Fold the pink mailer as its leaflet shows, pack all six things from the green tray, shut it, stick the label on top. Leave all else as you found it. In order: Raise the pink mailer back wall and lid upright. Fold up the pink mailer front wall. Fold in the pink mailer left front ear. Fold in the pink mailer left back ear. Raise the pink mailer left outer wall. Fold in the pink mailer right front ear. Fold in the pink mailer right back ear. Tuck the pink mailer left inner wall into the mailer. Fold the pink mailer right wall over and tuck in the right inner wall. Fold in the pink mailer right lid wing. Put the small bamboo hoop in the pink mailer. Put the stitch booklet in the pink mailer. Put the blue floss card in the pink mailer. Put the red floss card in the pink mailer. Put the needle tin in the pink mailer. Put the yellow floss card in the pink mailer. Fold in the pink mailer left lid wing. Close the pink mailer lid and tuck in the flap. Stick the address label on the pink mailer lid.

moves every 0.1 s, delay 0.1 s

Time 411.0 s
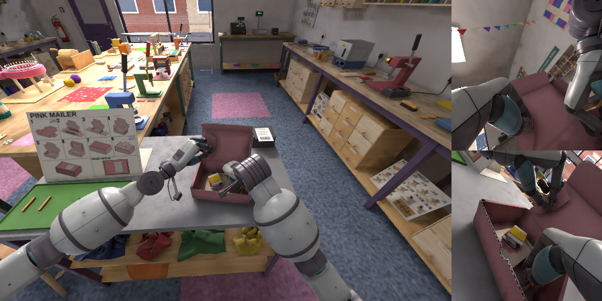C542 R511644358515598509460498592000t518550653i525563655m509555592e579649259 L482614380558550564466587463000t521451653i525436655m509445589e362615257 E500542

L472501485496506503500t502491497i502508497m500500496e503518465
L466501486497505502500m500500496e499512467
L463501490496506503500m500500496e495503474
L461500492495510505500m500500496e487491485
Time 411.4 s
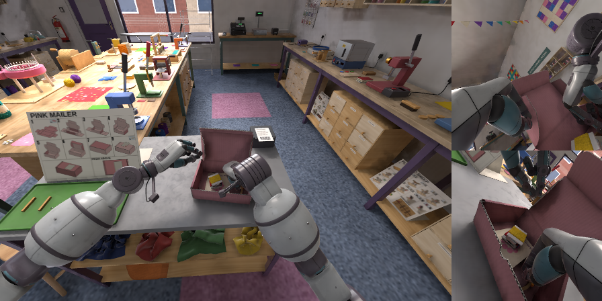C542 R511644358515598509460498592000t518550653i525563655m509555592e579650259 L470614373561557555458582462000t521450653i526435655m509446584e362620244 E500542

L465497493494512506500t501492498m500500496e483482495
L478498497496508505500m500499497
hold
L500503503m500499499
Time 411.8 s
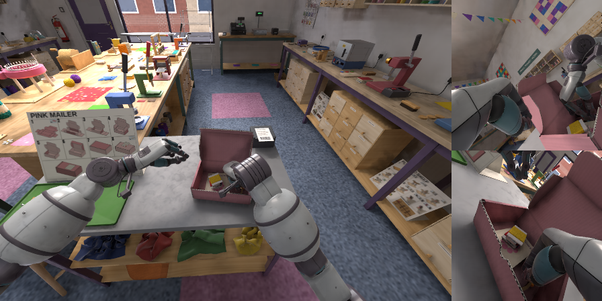C542 R511644358516598509460498592000t518550653i525563655m509555592e580650259 L458613369563564545448577464000t521450653i526435655m509445579e357616240 E500542

hold
L499502503499500500500
hold
R501514500m500500501 Lt501495498i500505498m500500501
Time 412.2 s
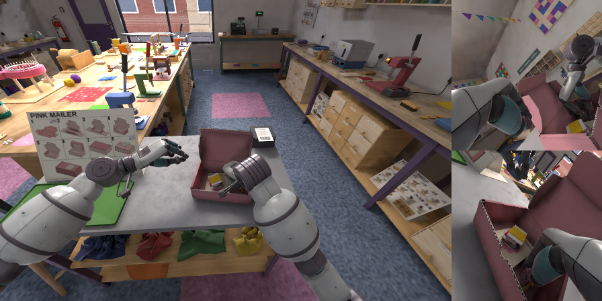C542 R511644358516598509460498592000t518550653i525563655m509555592e579650259 L458613369563564544448577463000t521450653i526435655m509444579e357615241 E500542

R501498500 Lt501507500i498494501m500501506
R502480499 Lt500518500i496480501m500503510
R502461496 L500501501t500521501i497479500m500501510
R503452492 Lt500514500m500500504
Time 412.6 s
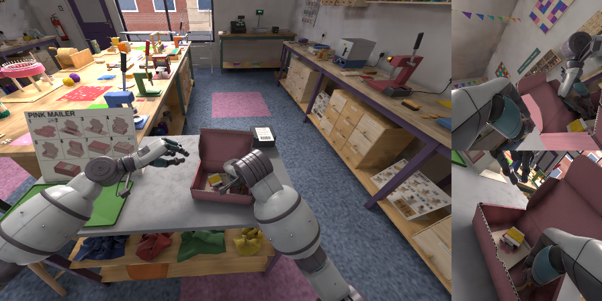C542 R512638356516598507460500592000t519549654i525564655m509555593e579649259 L458612368563564544448577463006t521461653i523423656m509447587e356614239 E500542

R505453491 Lm500500503
R512462493501497502500 L500502500m500500503
R519473494504491507500
R525483493506487511500 L501495494500497500500m500499502
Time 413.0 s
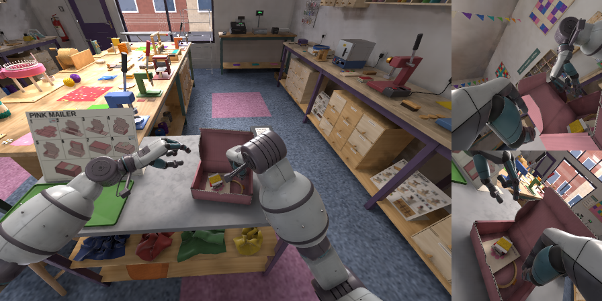C542 R515620354513599510457497590000t519549654i525564655m509555593e578645269 L458613369563564544448577463020t521470653i522413655m509446591e357615239 E500542

R529486492507486512500 L501481484501493499500
R527488493507488511500 L501475479502491498500
R521492495506490509500 L500480482501492498500
R516495498504492507500 L500486487501493499500
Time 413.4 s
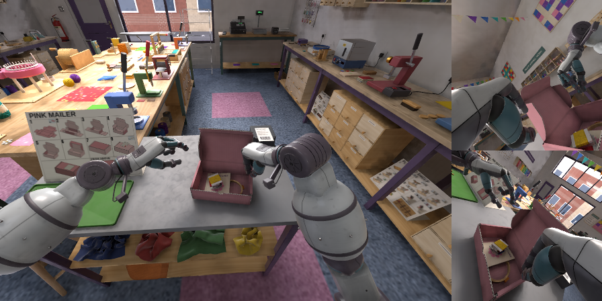C542 R524614352495598520443481580000t519549654i525564655m509555593e589646259 L458605363559562551453578460021t521471653i522413655m509446593e350607236 E500542

R514495500504493506500 L501486490501494499500e471445504
R513496501503494505500 L506486489502497498500e474441511
R510498501502494504500 L507487490502498498500e480445514
R508498502501495504500 L503492492500496499500e486455511
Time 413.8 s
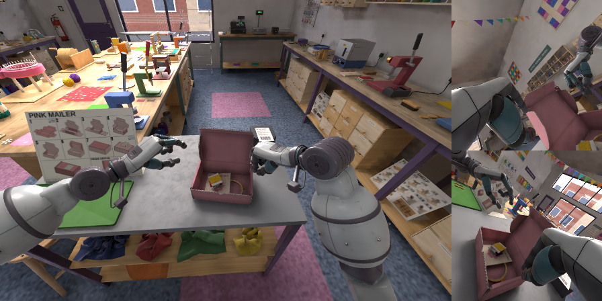C542 R530612351486596524437472573000t519549654i525564655m509555593e596646252 L459599359557560556457580458021t521471653i522413655m509446593e338585236 E500542

R506498502501496504500 L500493495499495500500
R506499502501496503500 L501495495500496500500
R506498502501496503500 L502493495501497500500
R507498502501496503500 L503493494501497499500
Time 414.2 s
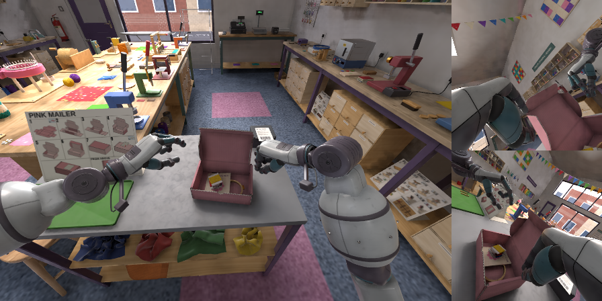C542 R532610352480595525434468568000t519549654i525564655m509555593e599646251 L459595356554559560460580456021t521471653i522413655m509446593e334570240 E500542

R509498505501493504500 L508488494501494499500
R512496510501489506500 L518483493501490499500
R516494516500486508500 L526480494501487499500
R518495519500484510500e506491516 L533483497500486500500
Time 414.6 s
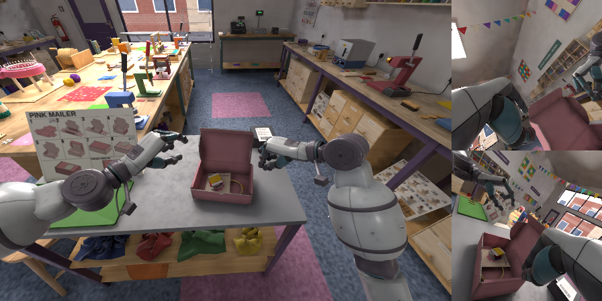C542 R536608355470593523428462559000t519549654i525564655m509555593e602644252 L464589354548558566467582453021t521471653i522413655m509446593e334567243 E500542

R517494522501482511500e502491521 L537484500501486500500
R514495524501482511500e498490525 L539484501501486500500
R512496528500482509500e496487533 L538485503501486500500
R508497537498482508500 L537487507501487500500
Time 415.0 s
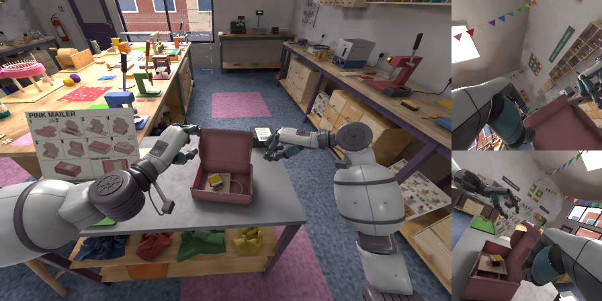C542 R541606364452587515422450539000t519549654i525564655m509555593e603640259 L478582354534557575477582448021t521471653i522413655m509446593e342576260 E500542

R504498545496482507500 L535491513501488500500
R498499549496482506500 L528497521501492500500
R489501545496484505500 L521503527501496500500
R474501532498490503500 L516506529501498499500
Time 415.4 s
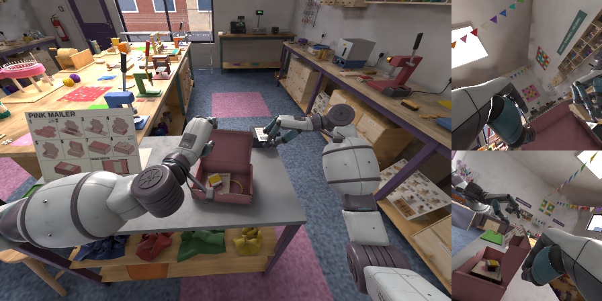C542 R541605381442581496420443520000t519549654i525564655m509555593e599630280 L490580361523557579484582446021t521471653i522413655m509446593e359589280 E500542

R461500518499496500500 L514506529501498499500
R455500508 L513507528
R453499505 L511509526500499500500
R453500504501501500500 L507515521
